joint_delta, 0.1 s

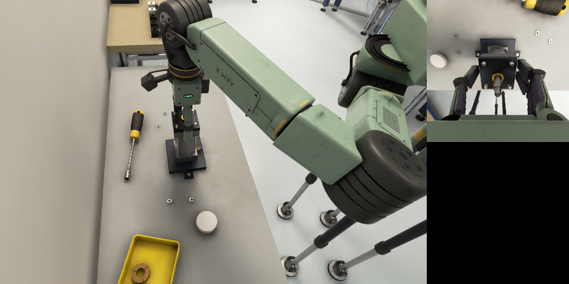R joints -72 104 75 111 71 98 -60, 651 105 135, 0 0 -100, 31 -95 0, 74. Torso joints 602. Base. Camera 575 513 584, 1 -63 -78, -99 -11 8

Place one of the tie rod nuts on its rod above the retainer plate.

R500504495496494504501500 B500500500
